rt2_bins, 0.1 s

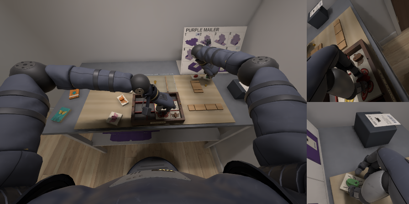R 675 -431 54, 34 -27 -90, -63 -78 0, 14, tips 15 26 124, 15 68 125, 6 43 74, -10 40 66, -21 39 59. L 379 -76 63, -1 1 -100, -1 100 1, 3, tips 16 -31 125, 16 -53 126, 6 -45 62, -10 -43 56, -22 -41 51. Base. Camera 123 -5 522, 58 -4 -81, -6 -100 0

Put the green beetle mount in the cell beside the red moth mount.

0 128 128 128 128 128 128 216 128 128 128 128 128 128 128 128 128 128 128 128 128 128 128 128 128 126 128 128 128 255 128 128 128 128 128 128 128 128 128 128 128 128 128 128 128 128 128 128
